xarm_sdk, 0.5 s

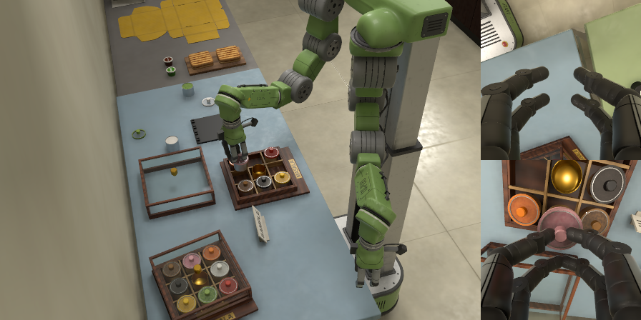R 443 -13 145, 0 0 -100, -21 98 0, 9, tips 18 -12 145, 18 12 146, -18 6 143, -18 -4 143. L 219 559 157, 0 0 -100, 35 94 0, 28, tips 19 22 147, 18 -22 147, -18 -21 147, -18 21 147. Base. Camera 664 1275 1408, -13 -70 -70, -97 24 -7
right.set_servo_cartesian([442.7, -13.1, 144.7, -179.9, -0.2, -168.0])
right.set_gripper_position(58)
right.move_thumb(18.4, -12.1, 144.9)
right.move_index(18.4, 12.4, 145.6)
right.move_middle(-18.4, 5.5, 142.6)
right.move_ring(-18.4, -3.7, 142.7)
left.set_servo_cartesian([219.4, 558.8, 157.5, -179.9, 0.2, 159.8])
left.set_gripper_position(186)
left.move_thumb(18.8, 21.7, 146.8)
left.move_index(18.4, -21.8, 147.0)
left.move_middle(-18.4, -21.5, 146.6)
left.move_ring(-18.4, 21.2, 146.6)
base.move(0.0, 0.0, 0.0)

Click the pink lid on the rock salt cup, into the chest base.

right.set_servo_cartesian([446.0, -14.2, 119.8, -181.2, -0.2, -168.0])
right.set_gripper_position(0)
right.move_thumb(18.4, 18.0, 125.9)
right.move_index(18.4, -31.6, 114.5)
right.move_middle(-18.4, -28.8, 117.2)
right.move_ring(-18.4, 30.8, 116.3)
left.set_servo_cartesian([219.7, 559.3, 157.1, -179.9, 0.3, 159.8])
left.set_gripper_position(185)
left.move_index(18.4, -21.7, 147.0)
left.move_middle(-18.4, -21.7, 146.7)
left.move_ring(-18.4, 21.5, 146.7)
base.move(0.1, -0.2, 0.0)
